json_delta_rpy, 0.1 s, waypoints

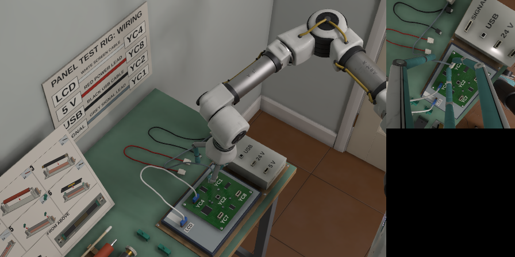R 524 -135 74, 20 -14 -97, -97 14 -21, 42, tips 0 -51 199, 17 2 204, -14 2 203. Base. Camera 142 731 1437, 29 -56 -78, -89 -46 0

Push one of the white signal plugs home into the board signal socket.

{"arm": {"position": {"x": -5.1, "y": 3.0, "z": -1.8}, "rotation": {"roll": -4.2, "pitch": -1.3, "yaw": 0.1}, "grip": 0.15, "thumb": {"thumb_x": 0.0, "thumb_y": -0.5, "thumb_z": 0.3}, "index": {"index_x": -23.3, "index_y": -0.5, "index_z": -6.0}, "middle": {"middle_x": 16.6, "middle_y": 1.6, "middle_z": -3.6}}, "base": {"forward": 0.0, "left": -0.6, "turn_left": 0.0}}
